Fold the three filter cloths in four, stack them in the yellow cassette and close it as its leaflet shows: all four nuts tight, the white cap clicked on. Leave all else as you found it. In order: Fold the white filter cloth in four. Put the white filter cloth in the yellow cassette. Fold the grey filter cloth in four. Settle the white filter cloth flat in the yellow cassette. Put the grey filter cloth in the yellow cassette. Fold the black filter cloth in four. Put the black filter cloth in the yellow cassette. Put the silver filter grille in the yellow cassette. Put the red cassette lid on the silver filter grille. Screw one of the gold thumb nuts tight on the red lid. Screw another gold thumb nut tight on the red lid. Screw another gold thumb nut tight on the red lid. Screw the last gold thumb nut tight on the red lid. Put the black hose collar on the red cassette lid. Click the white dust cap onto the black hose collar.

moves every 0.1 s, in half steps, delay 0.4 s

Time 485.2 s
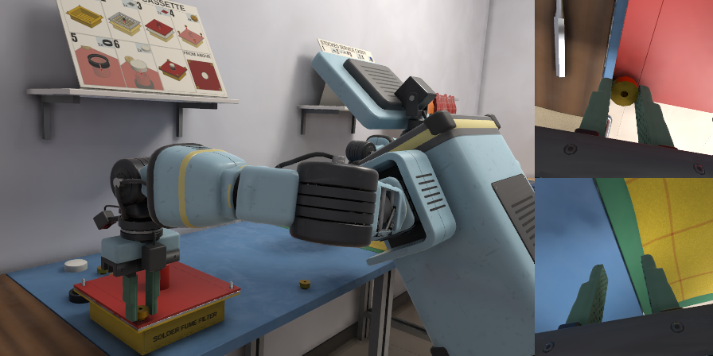C509 R573585587500600500573500568035e639537626 L452586416500600500573500569025e520529377

L500498503500532500500
L500498500500530500500
L500498500500526500500
L500498500500516500500
hold
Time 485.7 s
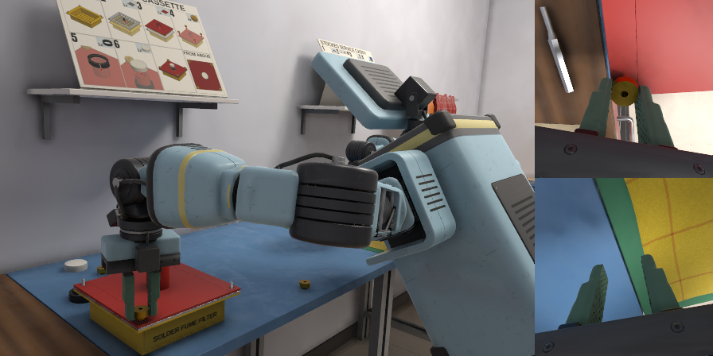C509 R573585587500600500573500568035e639537626 L452586416500600500589500545025e520529377

hold
L500498500500508500500
L499498501500538500500
L499498501500564500500
L499498501500574500500
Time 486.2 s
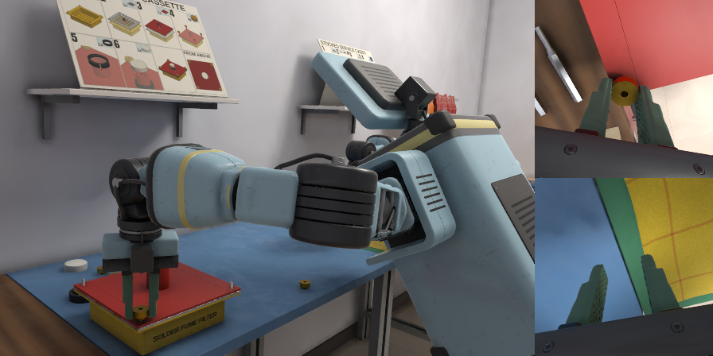C509 R573585587500600500573500568035e639537626 L452586416500600500595500530025e520529377

L499498501499576501500
L499498501499576501500
L499498501500578500500
L499498501500578500500
L499498501500576500500
